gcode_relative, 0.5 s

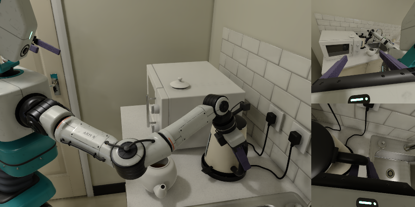R 425 -757 117, 29 -37 -88, -71 -71 7, 23. L 275 75 423, 25 -91 -32, -89 -35 30, 128. Camera -275 -890 671, 73 53 -45, 58 -81 -1

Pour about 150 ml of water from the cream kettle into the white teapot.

T1 G91 G1 X-2.7 Y2.5 Z29.5 A0.0 B0.0 C0.0 S0.0
